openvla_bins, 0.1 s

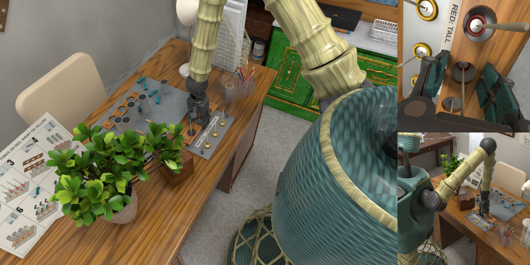R 2 -53 1139, 4 57 82, -86 -40 32, 55. Base. Camera 942, -3 -59 -80

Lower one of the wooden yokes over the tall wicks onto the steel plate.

129 128 128 128 129 128 149 128 128 128
